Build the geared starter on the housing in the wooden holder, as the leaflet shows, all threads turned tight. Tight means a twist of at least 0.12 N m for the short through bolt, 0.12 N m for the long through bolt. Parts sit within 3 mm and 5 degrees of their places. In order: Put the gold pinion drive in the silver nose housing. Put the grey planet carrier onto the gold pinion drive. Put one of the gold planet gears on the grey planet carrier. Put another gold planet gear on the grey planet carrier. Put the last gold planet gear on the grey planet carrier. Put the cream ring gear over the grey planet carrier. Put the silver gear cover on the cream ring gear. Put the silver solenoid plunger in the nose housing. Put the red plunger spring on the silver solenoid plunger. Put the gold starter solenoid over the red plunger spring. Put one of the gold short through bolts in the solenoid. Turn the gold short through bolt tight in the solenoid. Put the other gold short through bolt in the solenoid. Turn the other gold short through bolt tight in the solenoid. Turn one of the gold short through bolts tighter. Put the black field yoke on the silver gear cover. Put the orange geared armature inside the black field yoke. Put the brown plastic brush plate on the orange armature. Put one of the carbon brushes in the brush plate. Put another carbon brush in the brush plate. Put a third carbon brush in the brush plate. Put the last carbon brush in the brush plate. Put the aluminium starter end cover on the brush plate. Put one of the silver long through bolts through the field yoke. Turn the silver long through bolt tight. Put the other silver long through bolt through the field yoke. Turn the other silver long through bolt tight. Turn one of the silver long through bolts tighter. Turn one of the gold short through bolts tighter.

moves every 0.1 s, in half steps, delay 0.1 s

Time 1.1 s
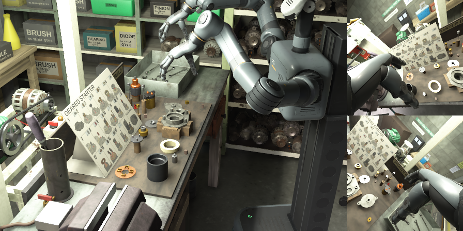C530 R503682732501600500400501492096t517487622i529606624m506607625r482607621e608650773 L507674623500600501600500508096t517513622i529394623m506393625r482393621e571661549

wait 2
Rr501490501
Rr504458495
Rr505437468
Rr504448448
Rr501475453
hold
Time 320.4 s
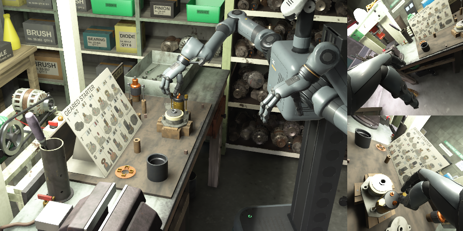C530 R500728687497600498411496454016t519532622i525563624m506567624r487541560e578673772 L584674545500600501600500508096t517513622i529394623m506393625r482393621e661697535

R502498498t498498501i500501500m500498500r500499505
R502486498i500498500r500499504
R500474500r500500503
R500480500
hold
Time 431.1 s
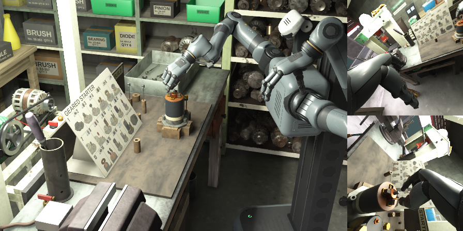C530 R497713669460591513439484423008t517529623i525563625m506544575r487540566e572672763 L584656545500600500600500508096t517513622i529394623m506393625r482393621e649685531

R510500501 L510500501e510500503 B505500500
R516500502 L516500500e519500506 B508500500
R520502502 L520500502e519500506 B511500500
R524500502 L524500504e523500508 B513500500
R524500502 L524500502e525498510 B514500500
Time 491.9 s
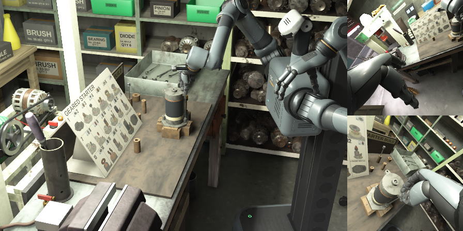C530 R513712664499600505479495598007t516536624i525559624m506559625r486543556e567638709 L594656546500600500600500508096t517513622i529394623m506393625r482393621e659686535

Rt500498500i500501500m500502500
Rt500498500i500502500m500503500
Rt500496500i500503500m500504500
Rt500494500i501506500m500506500r500499504
Rt501495500i501507500m500506500r500498506
Ri500503500m500503500r500497507
Ri500499500m500499500r500499506
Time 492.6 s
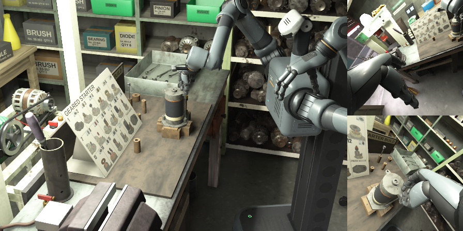C530 R513712664499600505479495598020t516530624i525565624m506566625r487541560e567638709 L594656546500600500600500508096t517513622i529394623m506393625r482393621e659686535

Rr500500504
Rr500500503
R500498500500492500500
R500498500500480500500r500500501
R502498502500454500500
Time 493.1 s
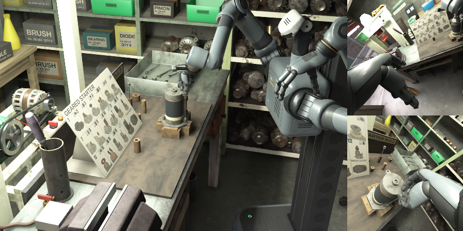C530 R513712664499600505477495597020t517529624i525564624m506565625r487540566e567638709 L594656546500600500600500508096t517513622i529394623m506393625r482393621e659686535

R502498502500422500500
R504498502500402500500e529498590
R504500502500396500500
R504500502500396500500
R502500504498396500500e529540616
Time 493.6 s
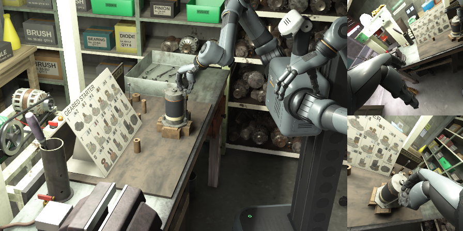C530 R514712664497600504414495550020t517529624i525564624m506565625r487540567e573640734 L594656546500600500600500508096t517513622i529394623m506393625r482393621e659686535

R500500504498394500500
R503500506500394500500
R501500506500400500500e532554579
R498500504498406498500
R498500504498410498500
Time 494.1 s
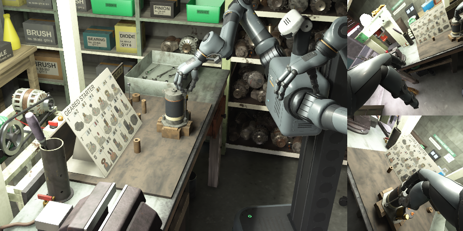C530 R514712664496600500406496466020t517529624i525564624m506565625r487540567e580651754 L594656546500600500600500508096t517513622i529394623m506393625r482393621e659686535

R496500504500414500500
R496500504500416500500e479534512
R496500502500412500500e456548506
R496500502500406498500e439558496
R496500502500402498500
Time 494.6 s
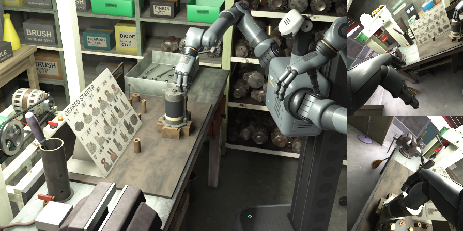C530 R514712665498600497460497409020t517529624i525564624m506565625r487540567e577662761 L594656546500600500600500508096t517513622i529394623m506393625r482393621e659685535

R496500500500396498500
R498500498502394500500
R498500498502394498500
R498500498502410498500e435518430
R498502498502434498500
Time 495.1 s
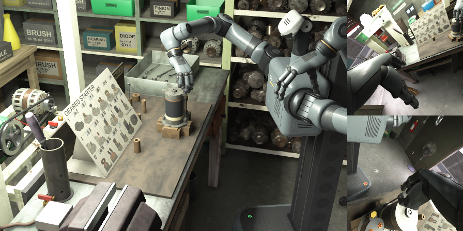C530 R513711665502600497550496413020t517529624i525564624m506565625r487540567e558672749 L594656546500600500600500508096t517513622i529394623m506393625r482393621e659686535

R500502500502462500500
hold
hold
hold
hold
